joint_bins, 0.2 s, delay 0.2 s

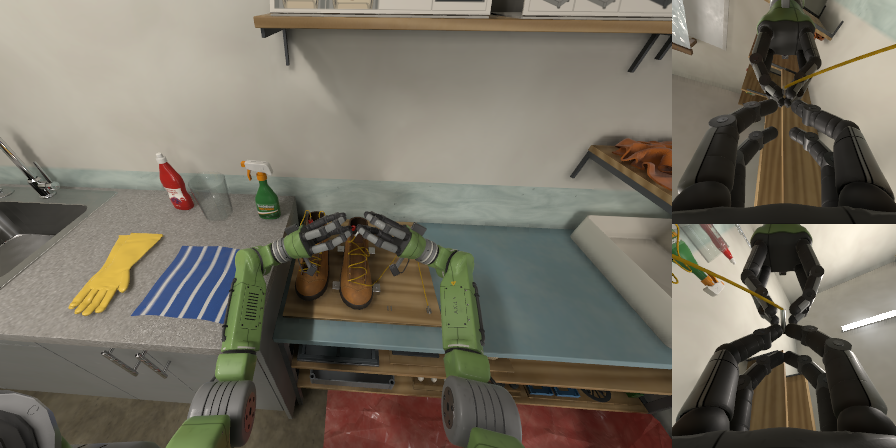R joints 9 -1 53 47 145 -104 -113, 572 -33 327, 15 91 39, -91 -3 41, 1, tips 18 -8 146, 18 9 146, -18 6 146, -18 -6 146. L joints 6 3 32 71 139 -93 -114, 568 21 321, 20 -90 39, 91 2 -41, 14, tips 18 15 147, 18 -15 146, -18 -15 146, -18 15 146. Torso joints 676. Base. Camera 116 14 730, 74 4 -67, 6 -100 1

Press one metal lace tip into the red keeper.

128 128 128 128 128 128 128 0 128 128 128 128 128 128 128 128 128 128 128 128 126 128 127 128 127 130 125 29 128 128 128 128 128 128 128 128 128 128 128 128 128 128 128 128
